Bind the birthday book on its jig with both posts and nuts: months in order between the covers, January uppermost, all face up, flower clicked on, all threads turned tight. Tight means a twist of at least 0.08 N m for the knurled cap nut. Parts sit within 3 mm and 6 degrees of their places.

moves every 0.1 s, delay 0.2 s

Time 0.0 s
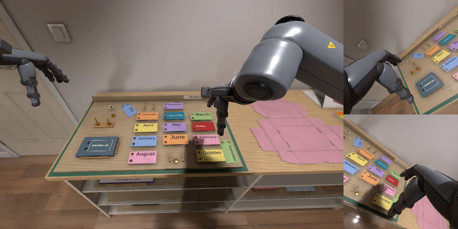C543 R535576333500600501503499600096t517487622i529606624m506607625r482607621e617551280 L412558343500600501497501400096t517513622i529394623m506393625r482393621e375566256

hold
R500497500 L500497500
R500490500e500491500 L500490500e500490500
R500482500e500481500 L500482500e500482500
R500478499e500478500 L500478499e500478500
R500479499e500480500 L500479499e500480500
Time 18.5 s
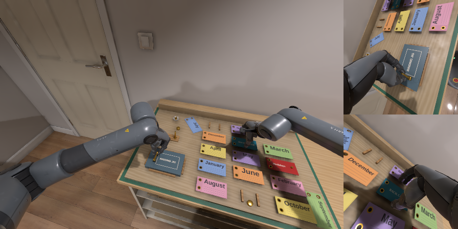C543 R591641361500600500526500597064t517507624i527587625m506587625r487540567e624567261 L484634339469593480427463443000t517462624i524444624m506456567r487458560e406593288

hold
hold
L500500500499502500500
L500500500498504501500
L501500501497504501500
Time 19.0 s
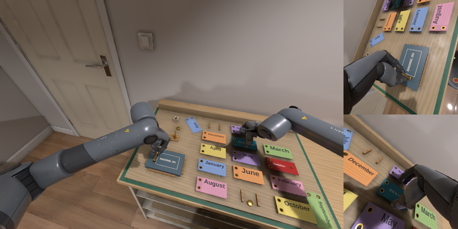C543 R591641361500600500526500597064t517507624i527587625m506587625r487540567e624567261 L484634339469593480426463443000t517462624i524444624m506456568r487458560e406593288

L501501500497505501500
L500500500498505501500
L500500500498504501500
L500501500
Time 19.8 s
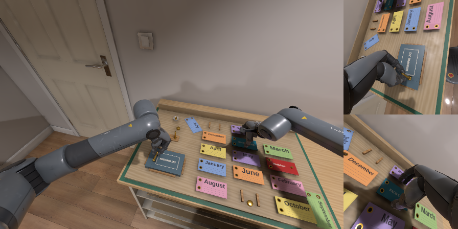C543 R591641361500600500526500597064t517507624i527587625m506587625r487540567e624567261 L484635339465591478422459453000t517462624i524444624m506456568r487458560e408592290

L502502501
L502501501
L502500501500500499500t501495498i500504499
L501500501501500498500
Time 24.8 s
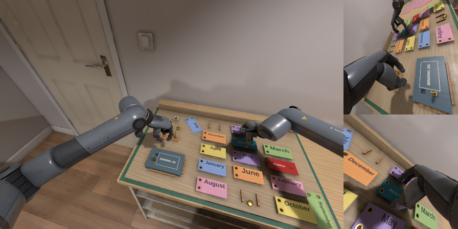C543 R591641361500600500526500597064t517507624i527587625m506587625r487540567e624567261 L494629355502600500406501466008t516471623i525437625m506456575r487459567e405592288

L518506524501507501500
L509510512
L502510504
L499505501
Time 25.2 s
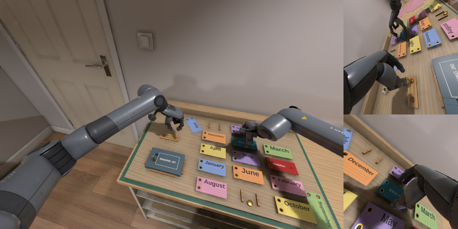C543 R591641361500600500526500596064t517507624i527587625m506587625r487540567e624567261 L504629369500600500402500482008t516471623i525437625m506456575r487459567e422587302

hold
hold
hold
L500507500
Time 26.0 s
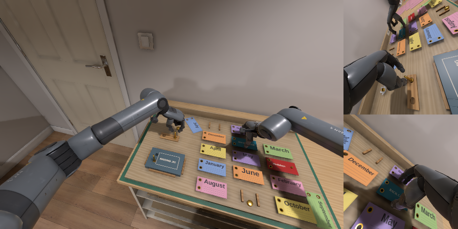C543 R591641361500600500526500597064t517507624i527587625m506587625r487540567e624567261 L506636371500600500401500483008t516471623i525437625m506456575r487459567e424589302

hold
hold
Lt501495500i500505500
hold
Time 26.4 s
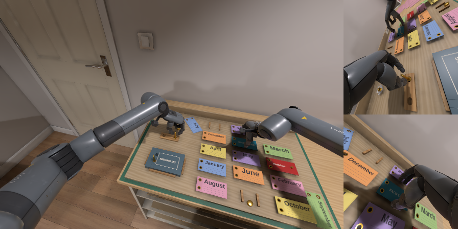C543 R591641361500600500526500597064t517507624i527587625m506587625r487540567e624567261 L506639371500600500401500483008t516471623i525437625m506456575r487459567e425590301

Li499505500
Lt500496500i499506500
Lt500496500i500505500
Li500506500
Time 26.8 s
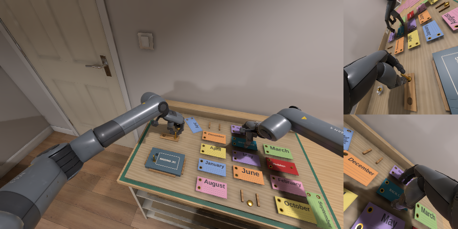C543 R591641361500600500526500597064t517507624i527587625m506587625r487540567e624567261 L506639371500600500401500483001t517466623i524442625m506456575r487459567e425590301

Lt500499500i500503499
Lt501496498i500506497m500500499r500500499
Lt501492497i499509496m500500497r500500497
Lt501489497i499510496
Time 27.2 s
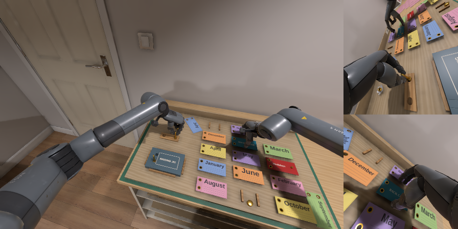C543 R591641361500600500526500597064t517507624i527587625m506587625r487540567e624567261 L506639371500600500401500483000t517465624i524446626m506456575r487459567e425590301

Lm500500497r500500497
Lt502490497m500500497r500500497
L500498500t503491497i499510496m500500497r500500497
L500493500m500500497r500500497
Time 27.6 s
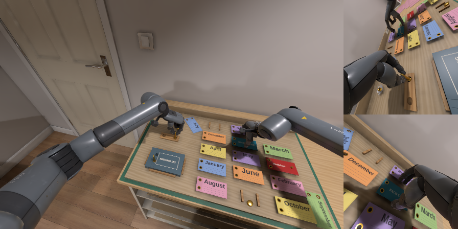C543 R591641361500600500526500597064t517507624i527587625m506587625r487540567e624567261 L506639371500600500401500483000t515463623i524447625m506456572r487459564e425590301

L499487500
L499481499m500500497r500500497
L496481494499499501500
L490486485497498504500
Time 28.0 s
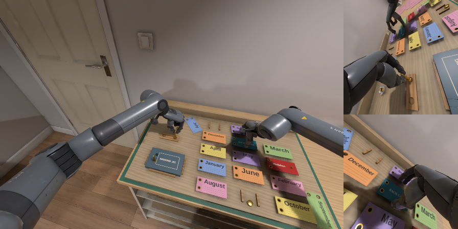C543 R591641361500600500526500597064t517507624i527587625m506587625r487540567e624567261 L506636371500600500401500483000t516463623i524446625m506456568r487459560e424590301

L482493477495496508500m500500497r500499498
L479497472493494512500
L478500469491493514500
L478501469491493515500t504491497m500499499r500498499
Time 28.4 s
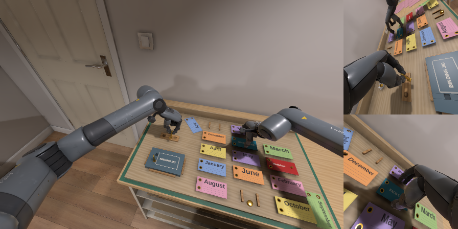C543 R591641361500600500526500597064t517507624i527587625m506587625r487540567e624567261 L500630363491600495403491479000t516463623i524446625m506456565r487459557e419588300

L480503471492494514500
L482505475493496511500
L487508482495497507500
L493512491
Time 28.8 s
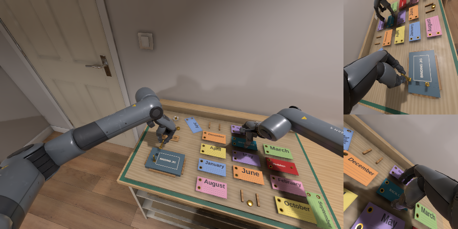C543 R591641361500600500526500597064t517507624i527587625m506587625r487540567e624567261 L490631350473595482409468472000t516463623i524446625m506455563r486457556e413586298

L498511497
hold
hold
hold
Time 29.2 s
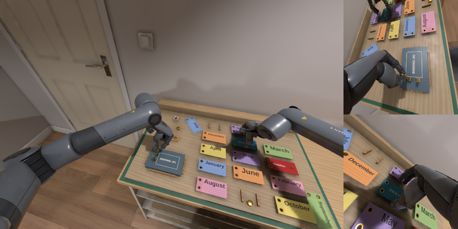C543 R591641361500600500526500597064t517507624i527587625m506587625r487540567e624567261 L488635346469593479411464471000t516463623i524446625m506455563r486457556e411587296

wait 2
L500500501501499500500
L500500501501497501500
L499501500501495501500
L499500500502493501500
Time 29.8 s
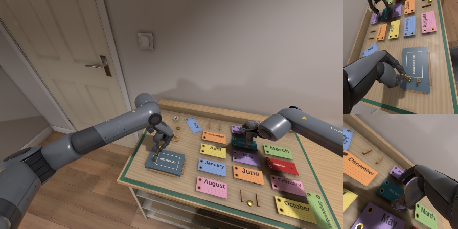C543 R591641361500600500526500597064t517507624i527587625m506587625r487540567e624567261 L488635347469593479412464470000t516463623i524446625m506455563r486457556e411587296

L499500500502493502500
L499500500502494502500
L499501501502495501500
L499501501501496501500
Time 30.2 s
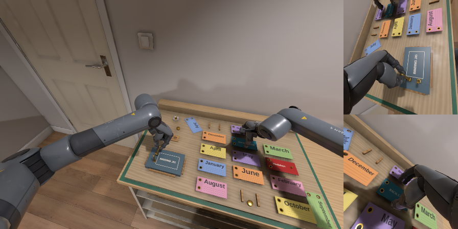C543 R591641361500600500526500597064t517507624i527587625m506587625r487540567e624567261 L487635347469593478415463462000t516463623i524446625m506455563r486457556e410588295

hold
L500501500500499500500
L500502500
L501502500
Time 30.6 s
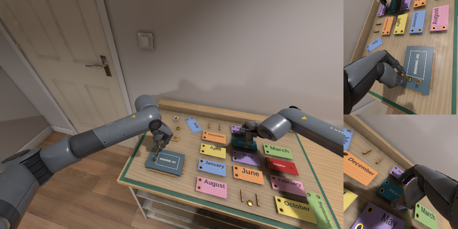C543 R591641361500600500526500597064t517507624i527587625m506587625r487540567e624567261 L487636347469593478418462456000t516463623i524446625m506455563r486457556e410588295

L502502500
L502502501
L502501501
L502500501501500499500
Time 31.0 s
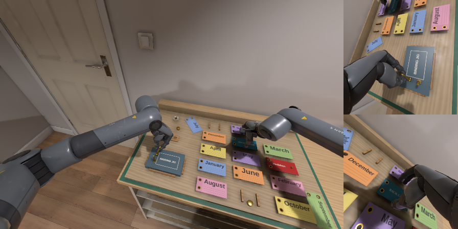C543 R591641361500600500526500597064t517507624i527587625m506587625r487540567e624567261 L487636347469593478419462456000t516463623i524446625m506455563r486457556e410588295

L501500501501500498500
L500500500502500497500
L498499499503500495500e490500493
L497499498504500493500
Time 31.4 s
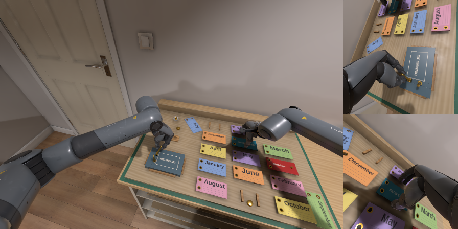C543 R591641361500600500526500597064t517507624i527587625m506587625r487540567e624567261 L488637348471593479418464455000t516463623i524446625m506455563r486457556e410589295

L496499497505500492500
L496499497505500492500
L496499497504500492500
L495500498504500492500
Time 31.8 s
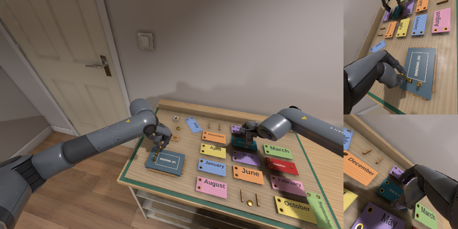C543 R591641361500600500526500597064t517507624i527587625m506587625r487540567e624567261 L487637347479597484415474454000t516463623i524446625m506455563r486457556e405589290

L495500498504500492500
L496500497504500492500
L496499497504499492500
L496500498504499493500
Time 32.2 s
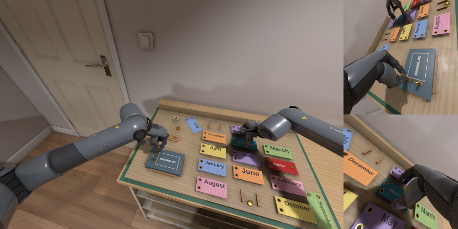C543 R591641361500600500526500597064t517507624i527587625m506587625r487540567e624567261 L486637347490599490413486453000t516463623i524446625m506455563r486457556e400591284

L496501498504500493500
L496501498504500493500
L496501498504500494500
L497502498502500496500
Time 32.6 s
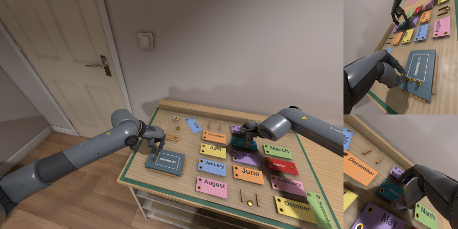C543 R591641362500600500526500597064t517507624i527587625m506587625r487540567e624567261 L484637346502600497412501452000t516463623i524446625m506455563r486457556e395592277

L498502498501500498500
L499501499
L500501500499500501500
hold
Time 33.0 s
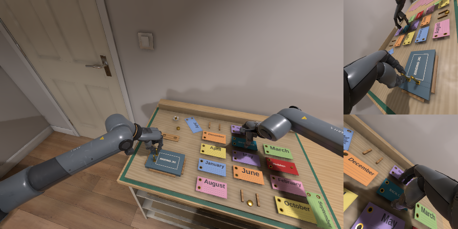C543 R591641362500600500526500597064t517507624i527587625m506587625r487540567e624567261 L483637345509600501413508452000t516463623i524446625m506455563r486457556e393593273

hold
hold
Lt502496499i499505498
Lt500499500i500501500
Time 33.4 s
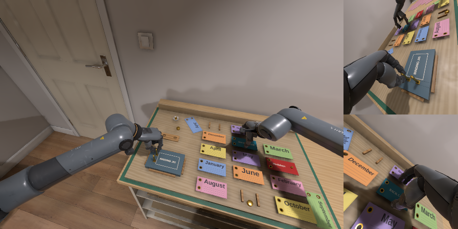C543 R591641361500600500526500597064t517507624i527587625m506587625r487540567e624567261 L483638345508600500413507452000t516463623i524446625m506455563r486457556e393593273

Lt500501500i500499500
Lt500502500i500498500
Lt500502500i500498500
Lt500503500i500497500
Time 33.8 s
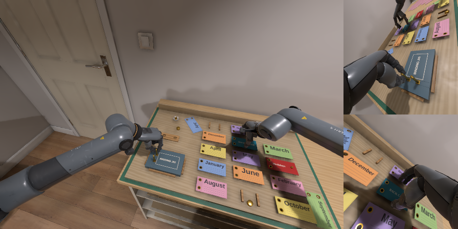C543 R591641362500600500526500597064t517507624i527587625m506587625r487540567e624567261 L483637345508600500413507452000t516464623i524445625m506455563r486457556e393593273

Lt501506500i501493500m500501504r500502504
Lt501505500m500500506r500501505
Lt501503500m500500506r500501505
Lm500500506r500501506
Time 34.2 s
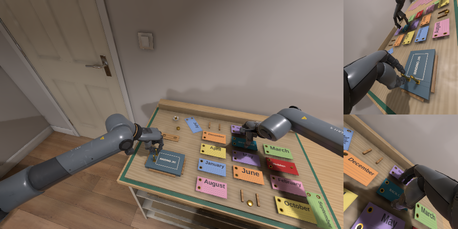C543 R591641361500600500526500597064t517507624i527587625m506587625r487540567e624567261 L483638345508600500413507452001t516467623i524443625m506455564r486457556e393593273

L500496500m500500505
L500488500m500501505r500501504
L500481501r500501503
L502478505500501500500
